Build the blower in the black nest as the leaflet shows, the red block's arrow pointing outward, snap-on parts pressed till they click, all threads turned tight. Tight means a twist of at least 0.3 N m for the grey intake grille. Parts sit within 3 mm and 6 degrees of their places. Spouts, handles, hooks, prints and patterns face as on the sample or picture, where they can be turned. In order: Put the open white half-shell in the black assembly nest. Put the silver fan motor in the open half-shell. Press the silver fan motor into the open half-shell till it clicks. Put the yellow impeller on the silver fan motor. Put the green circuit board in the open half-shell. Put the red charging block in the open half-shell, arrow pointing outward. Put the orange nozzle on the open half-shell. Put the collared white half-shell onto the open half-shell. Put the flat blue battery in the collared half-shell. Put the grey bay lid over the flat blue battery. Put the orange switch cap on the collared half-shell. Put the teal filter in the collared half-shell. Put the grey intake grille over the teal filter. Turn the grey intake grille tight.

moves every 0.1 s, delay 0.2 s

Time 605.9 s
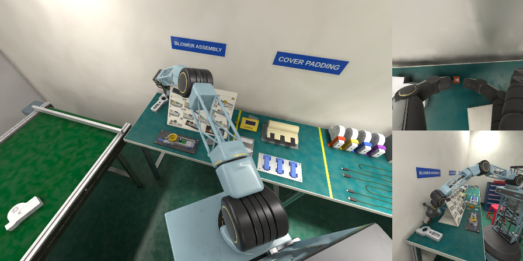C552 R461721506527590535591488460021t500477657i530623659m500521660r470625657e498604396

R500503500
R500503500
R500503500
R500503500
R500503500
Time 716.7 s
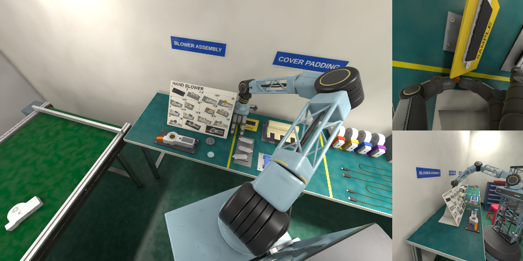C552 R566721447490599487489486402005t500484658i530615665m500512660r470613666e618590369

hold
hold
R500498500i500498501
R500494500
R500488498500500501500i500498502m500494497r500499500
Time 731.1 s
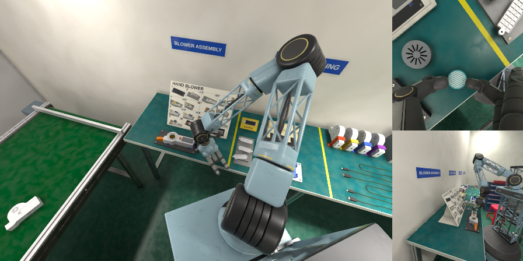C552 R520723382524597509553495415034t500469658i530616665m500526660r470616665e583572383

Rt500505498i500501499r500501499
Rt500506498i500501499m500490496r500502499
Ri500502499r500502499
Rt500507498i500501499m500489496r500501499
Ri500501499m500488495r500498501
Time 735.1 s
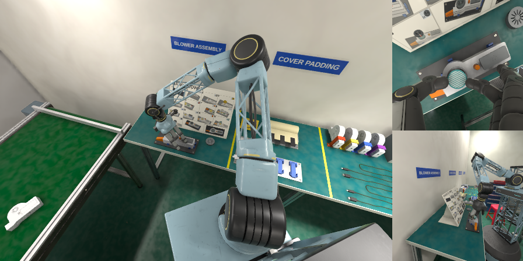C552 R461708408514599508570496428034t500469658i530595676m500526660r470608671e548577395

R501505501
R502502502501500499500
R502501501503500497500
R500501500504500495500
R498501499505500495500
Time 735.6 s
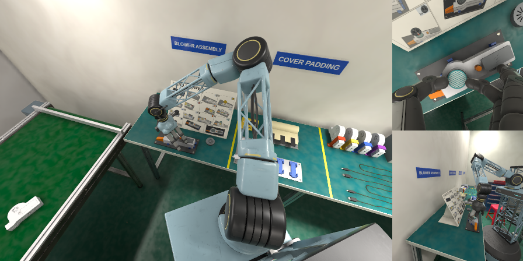C552 R461709408516598510570496428034t500469658i530595676m500526660r470608671e548578395

R498501499505500495500
R499501499504500496500
R499502499
hold
Rt500507498i500499501m500486493
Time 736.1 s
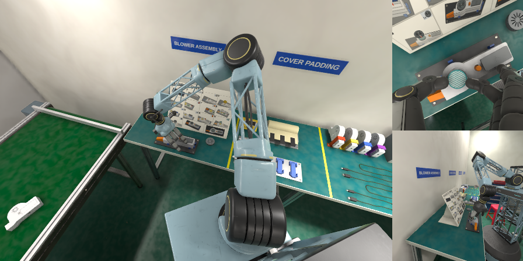C552 R461710408522596517569496428034t500470658i530595676m500527660r470608671e540576395

hold
hold
R500500500500500500500
hold
hold
hold
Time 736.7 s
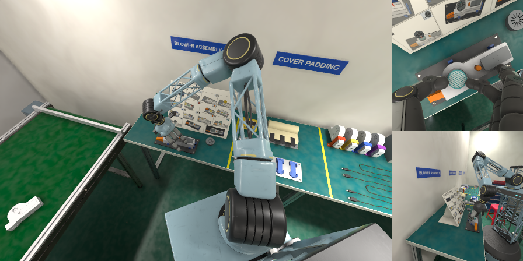C552 R461709408522596517569497428034t500469658i530595677m500526660r470608671e540576394

R500500500
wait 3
Rt500506498m500489495
Rt500502499m500496498
Rt500499500m500501500
hold
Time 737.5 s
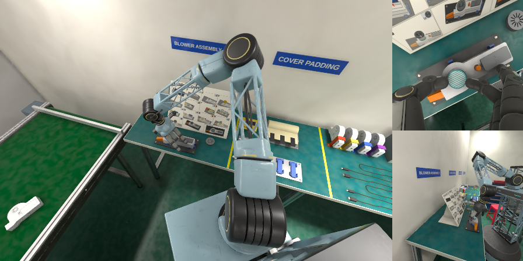C552 R461709408522596517569497428034t500469658i530595677m500526660r470608671e540576394

Rt500498500
Rt500497500i500507497m500503500r500504497
Rt500496500i500517491m500506500r500508495
Ri500522486r500506496
Rt500498500i500519487r500511491
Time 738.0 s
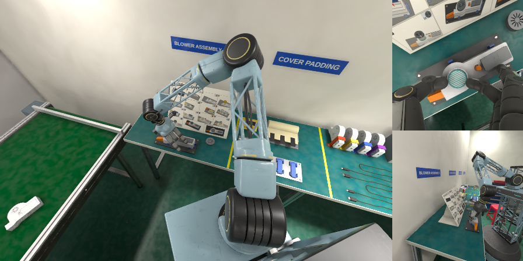C552 R461709408522596517569497428039t500467658i530602673m500529660r470610669e540576394

Ri500513490r500510492
Ri500508493r500509492
R500497500i500505496
R500494500r500503497
R500487499
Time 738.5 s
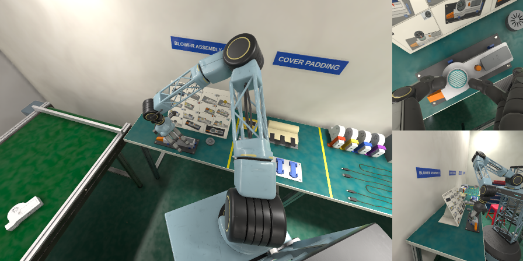C552 R461709408522596517569497428045t500465658i530623658m500533660r470623659e540575394

R501481499
R500481500
R500487500
R500494501
hold
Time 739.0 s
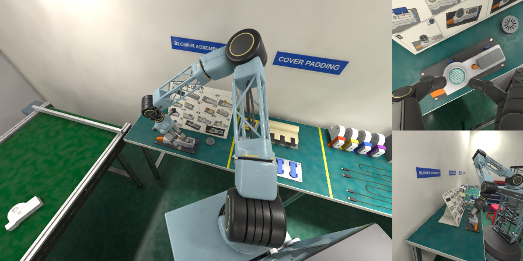C552 R461702408522596517569497428045t500465658i530624657m500533660r470624657e542570392

hold
hold
Rt500499502m500502502
Rt500488512m500513511
Rt500469519m500533518
Rt500451516m500548515
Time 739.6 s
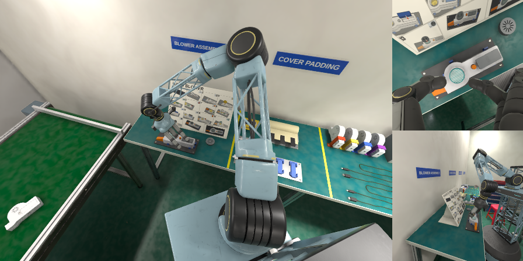C552 R461701408522596517569497428060t500459665i530624657m500541668r470624657e542570392

Rt500459508m500541506
hold
Rt500487497m500509499
hold
hold
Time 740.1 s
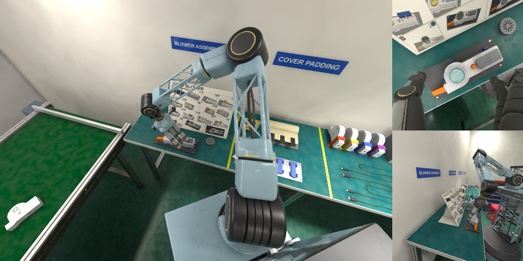C552 R461701408522596517569497428152t500411677i530624657m500590678r470624657e542570392

R501495499t500501499m500496500
R502490499500499501500t500505500m500493500
R505485499501498503500t500508500m500491500
R511485500502496505500t500510499m500490499
R524489500504493508500t500510499m500490499e542484486
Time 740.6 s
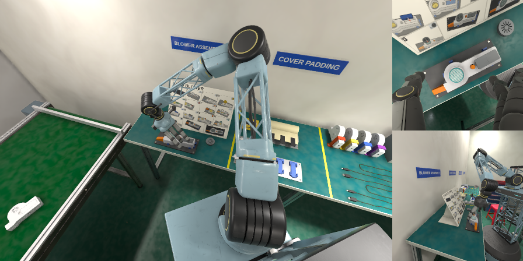C552 R462697408519596518571499429143t500415677i530624657m500581679r470624657e544567390

R536495499507491511500t500508499m500490499e554480479
R546499498506490512500t500507500m500490500e549465467
R551501498504489510500t500506500i500500499m500489500e536453458
R555502498501489507500t500507500m500489500e533458458
R558503499499490505500t500508500m500489500e542476465
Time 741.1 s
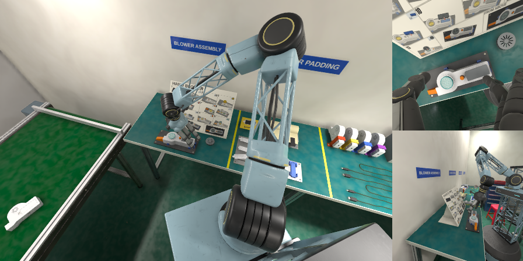C552 R479695408500596527579516441117t500426676i530624658m500566678r470624657e565552377

R560504499495490503500t500508499m500489500e548490471
R559504500492490500500t500508500m500489501e548499475
R554504501489491497500t500509500m500488500e549512483
R548506502486492494500t500509500m500488500e544523494
R540509501485492493500t500510500m500495500
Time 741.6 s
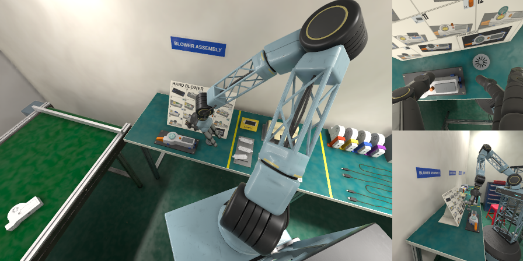C552 R508697408493598518588515455089t500437676i530619662m500549678r470624657e588547363

R526514501488494495500t500509500m500495500
R514516500492496496500t500509500
R506516500t500510500
R502511500498499499500t500505500m500499500
R500505500i500505496m500493499r500499501
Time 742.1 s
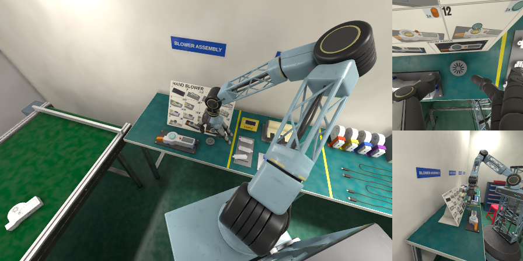C552 R521704408500600500592500462068t500450676i530619662m500541678r470624657e598558366

Rt500501500i500505495m500499500r500501500
R499500500t500505500
Rt500501500m500501500
Rt500505499i500503498m500493499r500498502
Rt500502500i500505495m500501500r500501499
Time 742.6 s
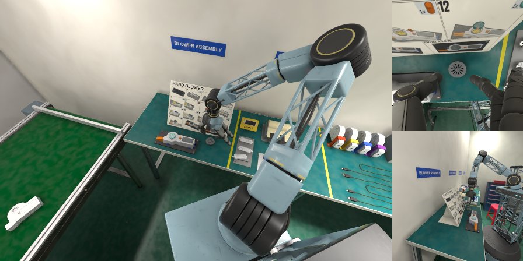C552 R521705408500600500593500462061t500454676i530619662m500539678r470624658e598559367

R500503499t500505500m500498500
R500507498500501500500t500507500m500497500
R500511497t500505500m500496500
R500512497500501499500t500505500m500496500
R501514498t500505500
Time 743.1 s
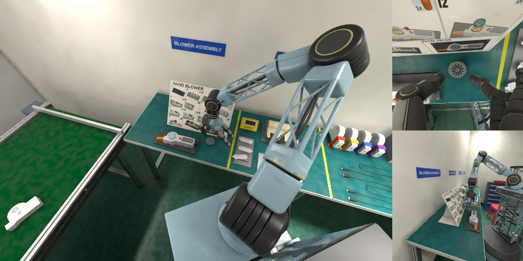C552 R521708407500600500592500461050t500461676i530624657m500534678r470623659e597560368

R501514499t500503500i500500501m500497500r500501499
R501514499t500501500m500501500r500502498
R500512499t500501500m500499500r500502498
R499508500t500505499i500497503m500493499r500501499
R500504500t500502500i500500499m500500501r500502498
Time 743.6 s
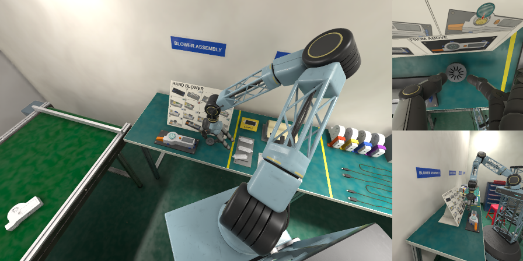C552 R521715406501600499592499461045t500464676i530625657m500532678r470622659e596564372

Ri500501499r500504497
Rm500503501
Ri500504496r500502498
R500501500i500503497r500501499
R500502500i500503497
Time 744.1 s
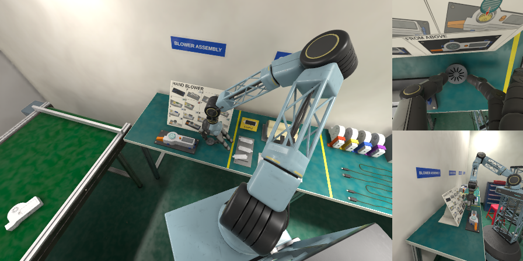C552 R521716406501600500592499461042t500466676i530623659m500531678r470625657e596565372

R500504500
R500504500i500504496
R500504500
R500500500
hold
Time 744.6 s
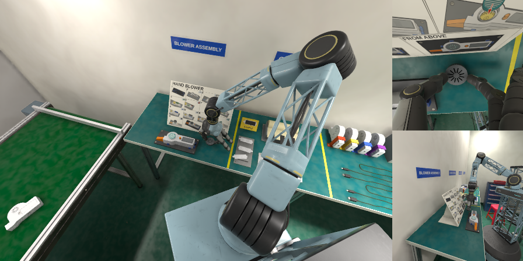C552 R521717406500600500592500461042t500467676i530622659m500531678r470625657e595565373

hold
Rt500499501
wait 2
Rt500501500i500503498m500498500
R500500500t500505500m500494500
Rt500506500
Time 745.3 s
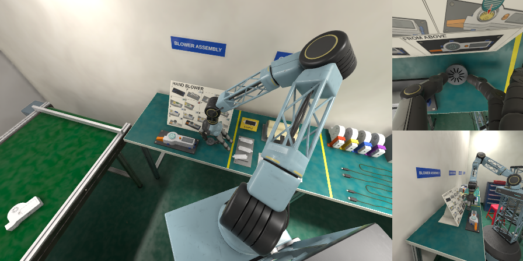C552 R521717406500600500592499461042t500466676i530623659m500531678r470625657e595565373

R500500500m500494500
Rt500506499m500493499
Rt500507499m500493499
Rm500498499
Rt500502500
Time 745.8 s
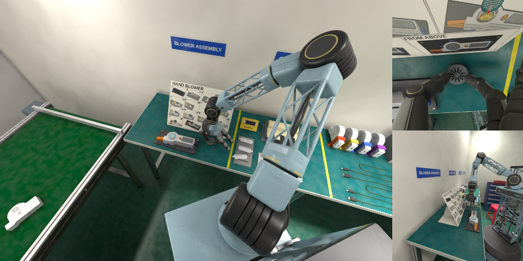C552 R521716406501600500592499461031t500472676i530625657m500526679r470625657e595565373

Rt500506498i500498502m500489497r500498502
Rt500511496i500493506m500479493r500493506
Rt500517494i500493506m500472489
Rt500517494i500492506r500492506
Ri500492506r500492506
Ri500492506r500492506
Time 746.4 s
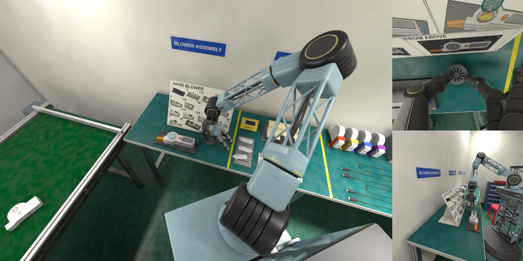C552 R521716406501600500592499461031t500472676i530619662m500527679r470619662e595565373

Ri500492505r500492505
Ri500492505r500492505
Ri500492505r500492505
Ri500492505r500492505
Ri500492504r500492504
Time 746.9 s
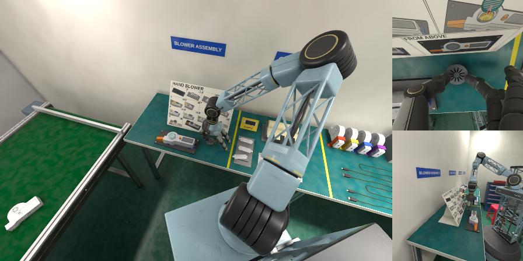C552 R521716406501600500592499461031t500472676i530606670m500527678r470607670e595565373

hold
R500498500
R499495500i500496501r500496501
R498488500501498501500
R496480498501495501500
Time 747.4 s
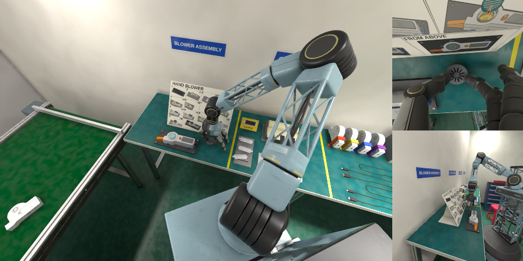C552 R521716406501600500592499461031t500472676i530597675m500527679r470597675e595564372

R489473491500487500500
R479470483500478500500
R469473477499471500500
R465477476499468500500
R462482479499467500500e489500507
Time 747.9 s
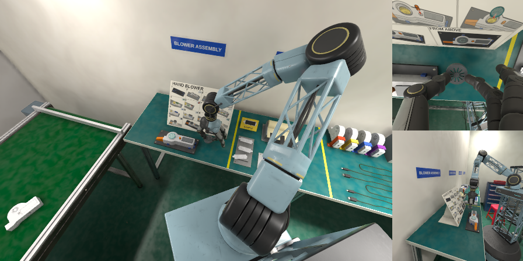C552 R515704402500600501598500482031t500472676i530594676m500527679r470594676e594557367

R462485482500467500500e488504510
R462487487500467500500
R462488491499467500500
R462490496499467500500
R464491499499467500500
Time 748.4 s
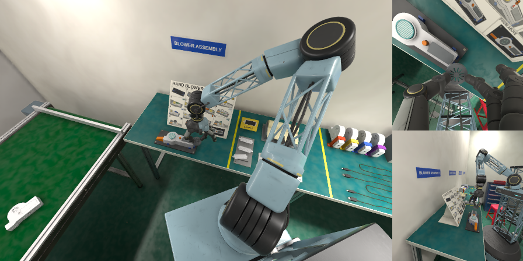C552 R494695392500600500589500546031t500472676i530594676m500527679r470594676e586558373

R465492502499467500500
R466493505500468501500
R467495509500468501500
R468497513500467500500
R470500517500467500500e484525520
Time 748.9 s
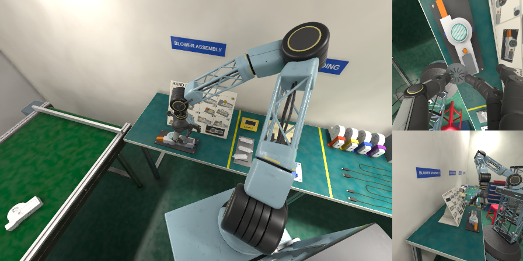C552 R478691393500600500554500584031t500472676i530594676m500527679r470594676e577565382

R473502521500467500500e486527519
R478506526500468500500
R481511529500469500500
R486517525500475501500
R492520517500483501500
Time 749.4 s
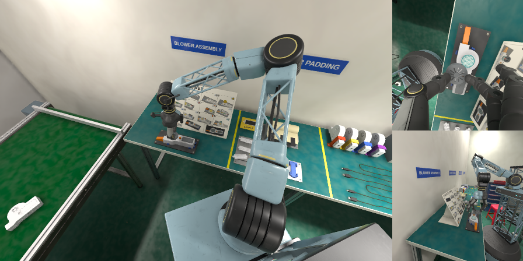C552 R464692403500600499499501600031t500472676i530594676m500527679r470594676e569578391

R497517509501490500500
R498512504501495500500
R500506501
hold
hold
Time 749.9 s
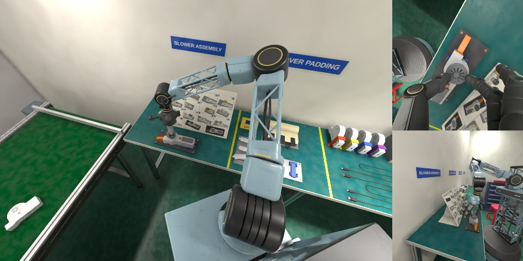C552 R461700410500600499475501597031t500472676i530594676m500527679r470594676e567586395

hold
hold
R501501500500500499500
R502503500500500498500
R502505500
R501506500
